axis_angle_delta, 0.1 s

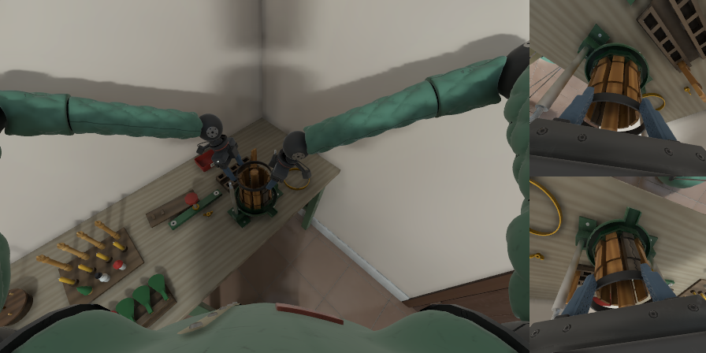R 625 -29 219, 10 33 -94, -96 30 0, 70. L 667 112 221, -10 -34 -94, 96 -28 0, 72. Base. Head 0 52. Camera 141 1 863, 61 0 -79, 0 -100 0

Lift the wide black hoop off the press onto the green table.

right position: 0.1 0.9 0.4; rotation: 0.92 -0.25 0.32 1.8; gripper: 6.8
left position: -0.3 -0.9 0.3; rotation: -0.88 0.46 -0.06 1.7; gripper: 7.0
head: 0.0 -0.1
